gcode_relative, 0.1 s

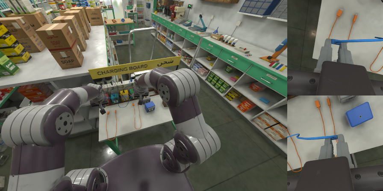R 470 -135 234, 30 -4 -95, -14 -99 0, 12. L 476 143 231, 31 12 -94, 5 -99 -11, 16. Base. Camera 17 -22 778, 64 -19 -74, -29 -96 0

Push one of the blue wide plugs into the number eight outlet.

T1 G91 G1 X0.0 Y0.0 Z0.0 A0.0 B0.0 C0.0 S0.0
T2 G91 G1 X-0.9 Y-0.6 Z1.1 A-0.9 B-0.1 C1.0 S0.0
